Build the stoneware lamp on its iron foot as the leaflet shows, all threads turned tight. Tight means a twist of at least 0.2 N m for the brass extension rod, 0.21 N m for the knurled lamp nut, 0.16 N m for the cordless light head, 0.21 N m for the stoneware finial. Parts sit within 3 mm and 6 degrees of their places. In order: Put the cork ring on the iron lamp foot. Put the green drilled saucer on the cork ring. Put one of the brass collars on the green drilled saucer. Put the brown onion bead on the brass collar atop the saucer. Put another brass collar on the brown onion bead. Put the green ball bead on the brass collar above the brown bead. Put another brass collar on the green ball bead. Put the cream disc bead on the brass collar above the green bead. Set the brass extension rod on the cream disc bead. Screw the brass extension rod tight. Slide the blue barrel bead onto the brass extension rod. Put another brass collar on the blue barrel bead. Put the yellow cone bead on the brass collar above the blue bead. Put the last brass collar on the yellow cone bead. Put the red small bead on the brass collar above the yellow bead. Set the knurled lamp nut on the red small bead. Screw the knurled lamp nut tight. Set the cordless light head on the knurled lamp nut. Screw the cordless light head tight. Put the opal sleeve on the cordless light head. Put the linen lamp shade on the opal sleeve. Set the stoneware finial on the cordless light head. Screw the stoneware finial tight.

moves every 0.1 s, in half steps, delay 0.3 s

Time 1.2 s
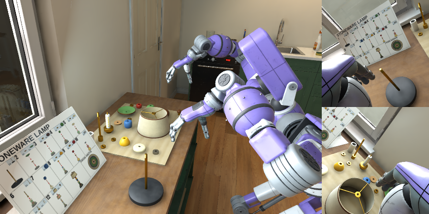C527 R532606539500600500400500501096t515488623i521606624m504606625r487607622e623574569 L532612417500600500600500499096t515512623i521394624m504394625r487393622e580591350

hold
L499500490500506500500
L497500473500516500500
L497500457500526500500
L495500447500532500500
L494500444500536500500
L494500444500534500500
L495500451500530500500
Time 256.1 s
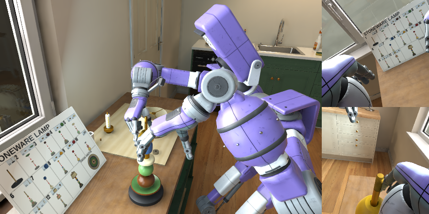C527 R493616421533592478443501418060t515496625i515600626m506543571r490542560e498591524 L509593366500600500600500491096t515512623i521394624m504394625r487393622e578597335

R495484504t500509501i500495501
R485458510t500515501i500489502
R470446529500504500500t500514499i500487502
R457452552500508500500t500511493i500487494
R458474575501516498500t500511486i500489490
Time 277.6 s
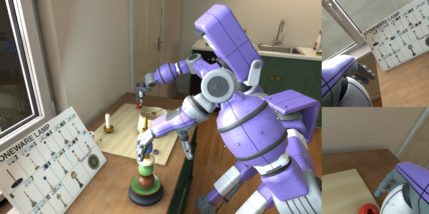C527 R472671609483598494466500594037t515511625i515582625m506544575r490541566e557592577 L509593366500600500600500491096t515512623i521394624m504394625r487393622e579596335

R500512500
R500512500
R500514500
R500514500
R500510500
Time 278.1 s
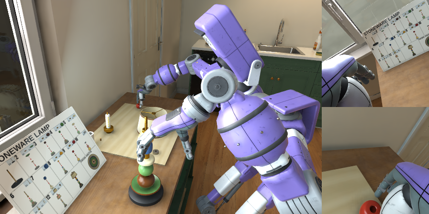C527 R472674609483598494466500594037t515511625i515582625m506544575r490541566e556593577 L509593366500600500600500491096t515512623i521394624m504394625r487393622e579596335

hold
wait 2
Rt500504500i500495500
hold
Rt500504500i500495500
Rt500504500i500495500
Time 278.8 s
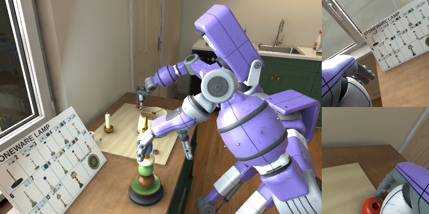C527 R472676609483598494466500594037t515511625i515582625m506544575r490541566e554593576 L509593366500600500600500491096t515512623i521394624m504394625r487393622e579596335

Rt500504500
Rt500504500i500496500
Rt500504500i500496500
Rt500504500i500501500
Rt500505500
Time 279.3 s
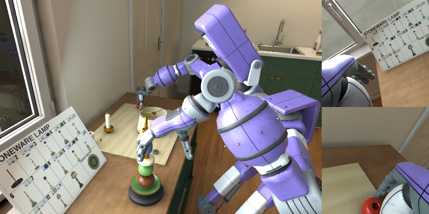C527 R472676609483598494466500594028t515517625i515575625m506544575r490541566e554593576 L509593366500600500600500491096t515512623i521394624m504394625r487393622e579596335

Rt500502500i500498500
Rt500505499i500492499m500500498r500500498
Rt500509498i501488498m500500497r500500497
Rt500511498i501489498m500500497r500500497
Rt501512497i501489498m500500497r500500497
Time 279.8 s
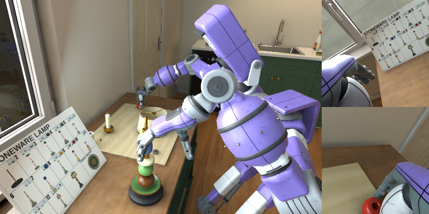C527 R472676609483598494466500594023t515521625i515574625m506544575r490541566e554593576 L509593366500600500600500491096t515512623i521394624m504394625r487393622e579596335

Ri501489498m500500497r500500497
Rm500500497r500500497
Rt501511498m500500497r500500497
R501482498
R500450496500498500500i501488498m500500497r500501497
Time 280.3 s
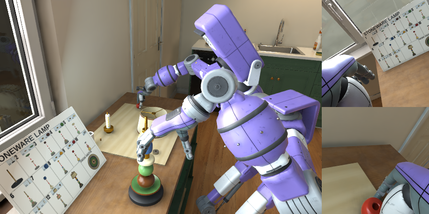C527 R472676609483598494466500594021t515522624i515572625m506544569r490541561e554593576 L509593366500600500600500491096t515512623i521394624m504394625r487393622e579596335

R503432474500490500500
R505436438500480500500m500500497r500501498e544486506
R506444414500472500500e545488505
R508452404500470500500t501512498m500501498r500501499e537488503
R508456399498468499500e531490501
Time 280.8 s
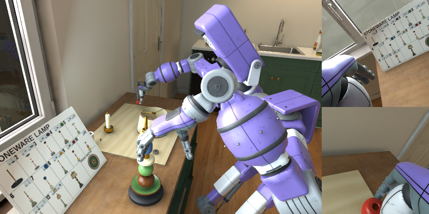C527 R472666604484598493461500592021t515522624i515572625m506544565r490542557e559591577 L509593366500600500600500491096t515512623i521394624m504394625r487393622e579596335

R507458401498468499500e527496501
R507460401498468499500
R506460398498468499500
R508460399498468499500
R507458401498468499500
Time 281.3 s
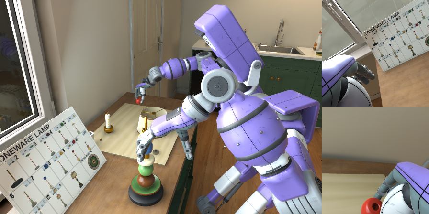C527 R475653578486598489436499577022t515522624i515572625m506545563r490543556e569589578 L509593366500600500600500491096t515512623i521394624m504394625r487393622e579596335

R507458401498468499500e491506500
R506458398500466500500
R507460401500466500500
R508458399499468497500
R506458398498468499500
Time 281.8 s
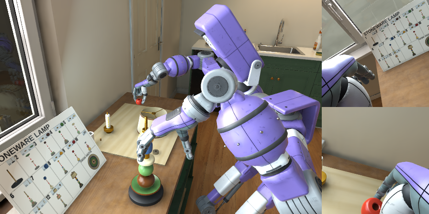C527 R477641550490598486416499555022t515522624i515572625m506545563r490543556e571588578 L509593366500600500600500491096t515512623i521394624m504394625r487393622e579596335

R505458400498468499500
R507458401498468499500
R508458399498468499500
R508458399500468500500
R506456398500468500500
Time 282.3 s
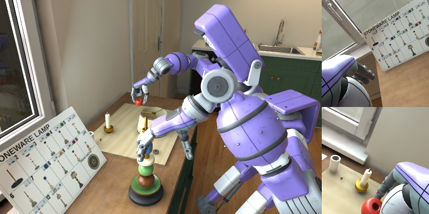C527 R479629522495599484404500527022t515522624i515572625m506545563r490543556e561589577 L509593366500600500600500491096t515512623i521394624m504394625r487393622e579596335

R505458400498468499500
R506456398498468499500
R506458403500468500500e406504450
R505458400500468500500e408496440
R507458401498468499500e417492435
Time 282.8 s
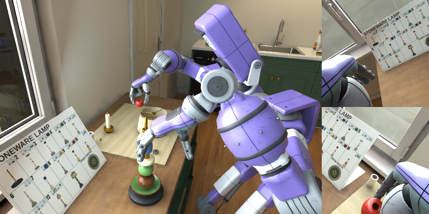C527 R482618495500599483400500497022t515522624i515572625m506545563r490543556e539592571 L509593366500600500600500491096t515512623i521394624m504394625r487393622e579596335

R508456399498468499500e420486426
R508458399500468500500e426484420
R508458399500468500500e434480417
R507458401499470502500
R508456399497468501500
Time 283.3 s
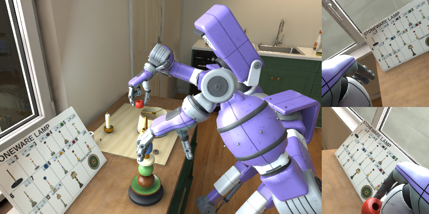C527 R484606467506599484406500466022t515522624i515572625m506545563r490543556e515591554 L509593366500600500600500491096t515512623i521394624m504394625r487393622e579596335

R508458399498468499500
R506456398500468500500
R506464412499472502500
R506470428497478501500e487480438
R505480455497486501500e494486462
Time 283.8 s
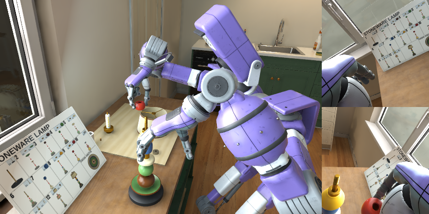C527 R487594440511599487420501440022t515522624i515572625m506545563r490543556e500585529 L509593366500600500600500491096t515512623i521394624m504394625r487393622e579596335

R501492482e499492486
R499498497
hold
hold
hold
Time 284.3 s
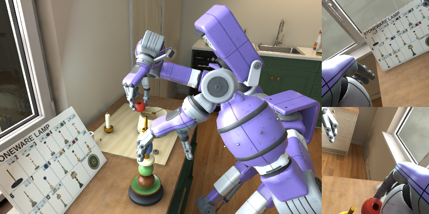C527 R488589426512599488430500429022t515522624i515572625m506545563r490543556e496580514 L509593366500600500600500491096t515512623i521394624m504394625r487393622e579596335

R515502485
R530504471
R527506472
R517510482
R509516491
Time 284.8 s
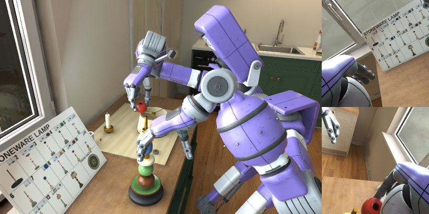C527 R490589424512598487430500429022t515522624i515572625m506545563r490543556e496580513 L509593366500600500600500491096t515512623i521394624m504394625r487393622e579597335

R504518497
R500522500
R500526500498500499500
R499528502
R499526502496500495500
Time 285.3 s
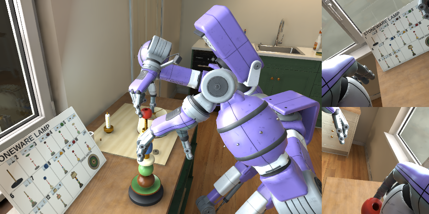C527 R494592420512598488430500429022t515522624i515572625m506545563r490543556e496581510 L509593366500600500600500491096t515512623i521394624m504394625r487393622e578597335

R499524502490500490500
R496518503484500484500
R495516504482500483500
R498514503485500485500
R499518502491500491500
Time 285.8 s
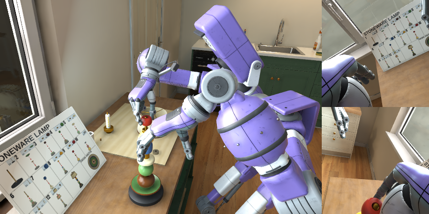C527 R494599421518597482430499429021t515522624i515572625m506545563r490543556e495587513 L509593366500600500600500491096t515512623i521394624m504394625r487393622e579597335

R500520500
R500512500
hold
hold
Rt501510498i502490498
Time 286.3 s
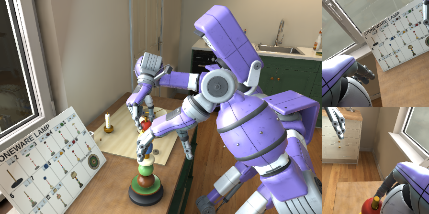C527 R493604421526593473430499429021t515522624i515572625m506545563r490543556e496595518 L509593366500600500600500491096t515512623i521394624m504394625r487393622e579597335

Rt500501501i500501501m500500501
Rt500485502i500518502m500499505r500499503
Rt501477501i500526500m500499508r500498506
Rt501472498i501527497m500501507r500497507
Ri500516497m500500506r500498507
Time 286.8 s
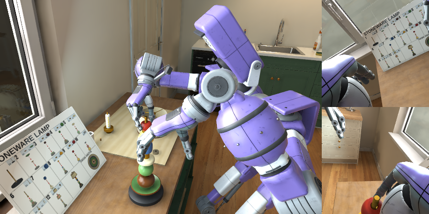C527 R493604421526593473429499429023t515521625i515574626m506545563r490543556e496595518 L509593366500600500600500491096t515512623i521394624m504394625r487393622e579597335

Rt500487498i500508498m500499504r500500505
hold
hold
hold
hold
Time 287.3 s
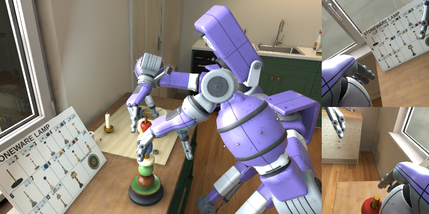C527 R493604421526593473430499429069t516490623i515605624m506543574r490540566e496595518 L509593366500600500600500491096t515512623i521394624m504394625r487393622e579597335

R491474509t499511502i500496502
R481450522500498500500t500516502i500490502
R471452539499492502500t500516497i500488501e508476523
R468476553500486504500t500512492i500487496
R482514557501478507500t500511484i500490491
R503552548502470508500t500509486i500489484
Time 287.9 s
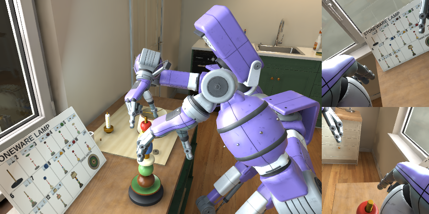C527 R491599423526593473430499429060t515497624i515600625m506543574r490540566e496592519 L509593366500600500600500491096t515512623i521394624m504394625r487393622e579597335

R512564544501466510500t500505491i501490486
R514566544501464510500t500501498i500499499
R515564543500464509500t501505498i500499502m500500499r500500498
R514566544500466509500t500501500i500500499m500501500r500500499
R512564544501466510500t500502500i500497497
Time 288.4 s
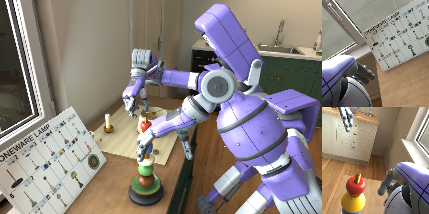C527 R489605437525595480448496414031t516515608i516578610m506543574r490540566e500598531 L509593366500600500600500491096t515512623i521394624m504394625r487393622e579596335

R512564544501464510500t500503499i501495496m500500497r500500498
R515566543502464508500t500500499i500498497m500499500r500500501
R514566544501466510500t500502499i500501500m500500501r500500501
R514564544501466510500t500499500i500502500
R514564544501466510500e526512531
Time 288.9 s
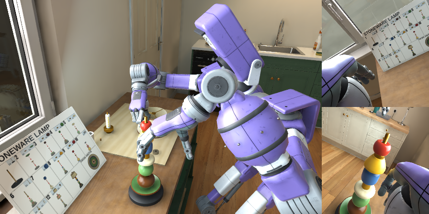C527 R492622449521597488480492402027t516518607i516576609m506544573r490540565e508608543 L509593366500600500600500491096t515512623i521394624m504394625r487393622e579596335

R514566544501464510500e524508527
R513566542501464510500t500499500
R513564542501466510500
R514566544501466510500
R514564544501466510500
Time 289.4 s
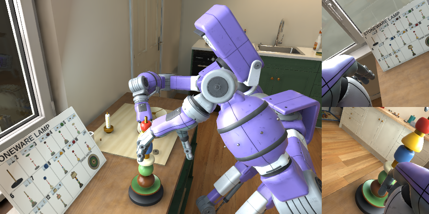C527 R496641462515599495514492401027t516519606i516576608m506544574r490540566e515612551 L509593366500600500600500491096t515512623i521394624m504394625r487393622e579596335

R514564544501466510500
R514564544501466510500
R515562543502466508500
R512552536502472508500
R508540527502480505500
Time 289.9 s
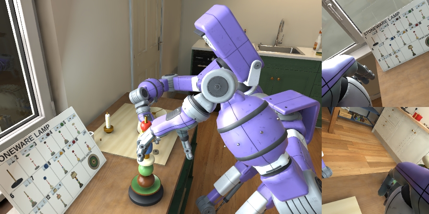C527 R500659474506600498545496411027t516518606i516576608m506544574r490540566e521615556 L509593366500600500600500491096t515512623i521394624m504394625r487393622e579596335

R504520514501488503500
R503506504
hold
R500500500
R500502500
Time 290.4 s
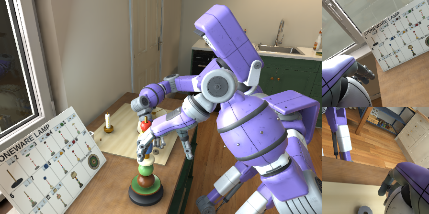C527 R502671483500600500564500424027t516518606i516576608m506544574r490540566e524617558 L509593366500600500600500491096t515512623i521394624m504394625r487393622e579596335

R500520500
R500538500
R500542500
R500538500e499506497
R500528500
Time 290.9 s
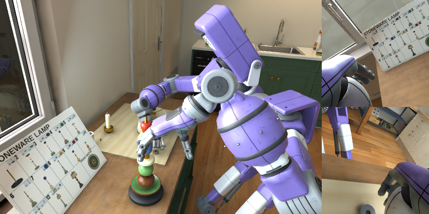C527 R502674483500600500565500424027t516518606i516576608m506544574r490540566e525617558 L509593366500600500600500491096t515512623i521394624m504394625r487393622e579596335

R500518500
R500510500
hold
hold
Rt500502500i500497500
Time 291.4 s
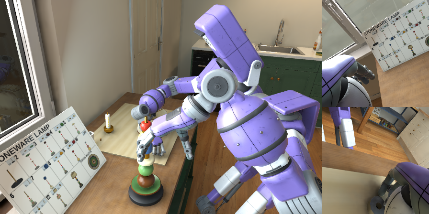C527 R502682482500600500565500424027t516518606i516576608m506544574r490540566e524620557 L509593366500600500600500491096t515512623i521394624m504394625r487393622e579596335

Rt500504500i500495500
Rt501504500
Rt501503500i501495500
Ri501495500
Rt500501500
Rt500502500i500496500
R500500500t500503500i500496501
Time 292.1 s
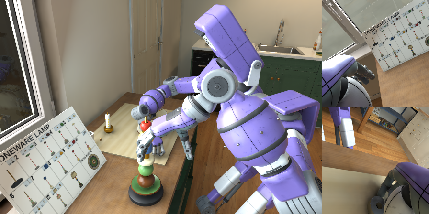C527 R502682482500600500565500424020t517522606i517571607m506544574r490540566e524620557 L509593366500600500600500491096t515512623i521394624m504394625r487393622e579596335

Rt501504500i500500501
Rt500500499i500499500
Rt500502499i501497499m500500497r500500498
Ri501496498r500500497
Rt500504499m500500497r500500497
Ri500496499m500500497r500500497
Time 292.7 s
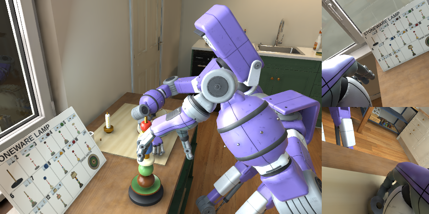C527 R502682483500600500565500424017t517524606i517568608m506544574r490540566e524620557 L509593366500600500600500491096t515512623i521394624m504394625r487393622e579596335

Rm500500497r500500497
Rm500500497r500500497
Rm500500497r500501497
R502498501
R514482503m500500497
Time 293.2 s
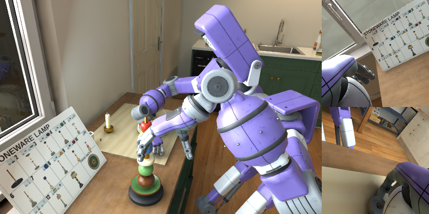C527 R502682483500600500565500424015t517525606i517567607m506544569r490540561e524620557 L509593366500600500600500491096t515512623i521394624m504394625r487393622e579596335

R528464507i501495498r500501499
R541450509
R547444510
R540452511
R528464507
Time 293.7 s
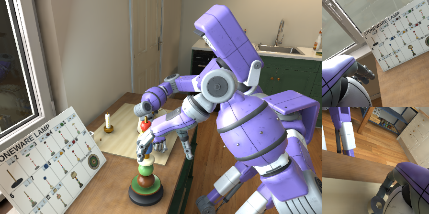C527 R506677484500600500565500424015t517526606i517568608m507544565r490542558e526617559 L509593366500600500600500491096t515512623i521394624m504394625r487393622e579596335

R514482503
R504494500
hold
R500500500
hold
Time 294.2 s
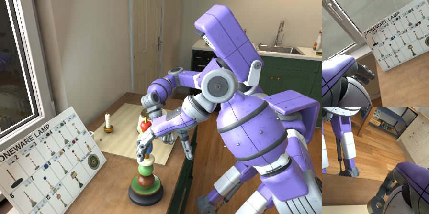C527 R514667486500600500565500424015t517526606i517568608m507544564r490542557e531609565 L509593366500600500600500491096t515512623i521394624m504394625r487393622e579596335

R498492499e502496501 L500490500e494498503
R498476499499502502500e504488500 L502476501e492488507
R498464499e507480499 L502462501499500502500e492474507
R500452500e507476499 L502450501e491464509
R499448502e505474498 L500448500e491460509
R499458502e505474498 L500456500e496464507
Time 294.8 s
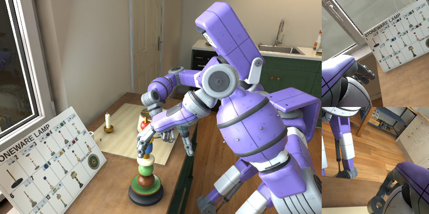C527 R514664485500600500564500423015t517526606i517568608m507544564r490542557e531608565 L509589366500600500600500491096t515512623i521394624m504394625r487393622e578595336

R498462499e505474496 L502462501e502464505
R498456499499500502500e505470496 L502456501499500502500e503460506
R500456500e506470497 L500456500e502460508
R503462499e507472495 L500462500e505462507
R500458500e507470495 L500458500e507458508
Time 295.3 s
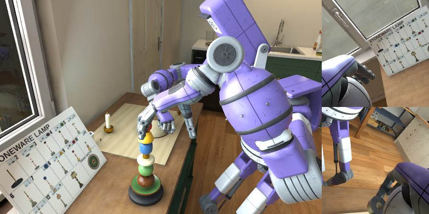C527 R514651485499600500564500423015t517526606i517568608m507544564r490542557e533601565 L510576366499600500600501491096t515512623i521394624m504394625r487393622e576585338

R500460500e508472493 L500460500e507458508
R500464500e509476491 L500464500e508462511
R502474501503500499500e510480490 L498476499501500498500e512466511
R504488500e510492490 L494494499e509482509
R503500499501500498500e506504494 L497506498501500498500e502498505
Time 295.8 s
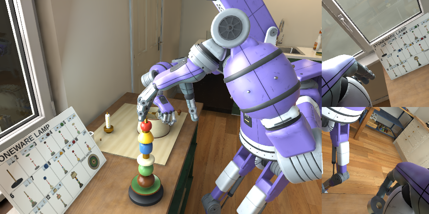C527 R514639485499600499564500423015t517526606i517568608m507544564r490542557e535593564 L510564366498600499600502491096t515512623i521394624m504394625r487393622e577573340

R502504501 L498506499
L500498500
hold
hold
R492476482500502500500
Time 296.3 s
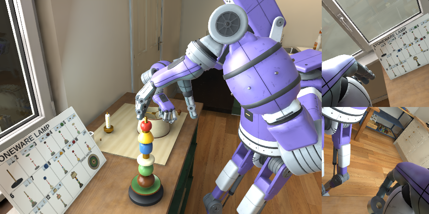C527 R514638486500600500564500423015t517526606i517568608m507544564r490542557e537591562 L509564366500600500600500491096t515512623i521394624m504394625r487393622e579570342

R483452461500504500500
R479436447500506500500
R478428442500508500500
R475422438500510500500
R475424438500510500500
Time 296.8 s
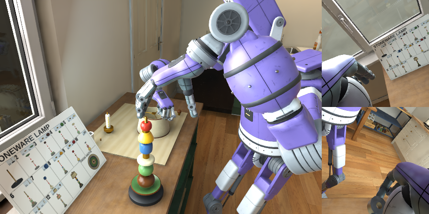C527 R512631480500600500562500422015t517526606i517568608m507544564r490542557e534592559 L509563366500600500600500491096t515512623i521394624m504394625r487393622e579570342

R475426438500508500500
R475426438500508500500
R472430434500510500500
R471436429500510500500
R469446421500508500500
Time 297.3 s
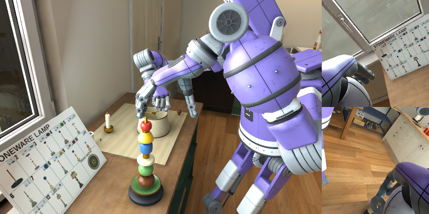C527 R505610463500600500556500417015t517526606i517568608m507544564r490542557e520593542 L509563366500600500600500491096t515512623i521394624m504394625r487393622e579569342

R468458418499508502500
R466470413499510502500t499502500
R464482409497510501500
R464492409497510501500
R465496412499510502500
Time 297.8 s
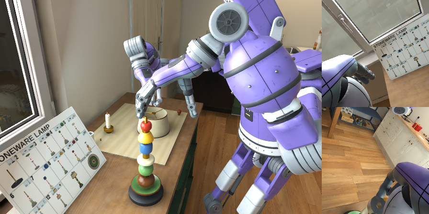C527 R497596442500600501548501412015t517526606i517568608m507544564r490542557e508586520 L509563366500600500600500491096t515512623i521394624m504394625r487393622e579569342

R468500425
R477502446498504503500
R488502473
R495500493499502502500
hold
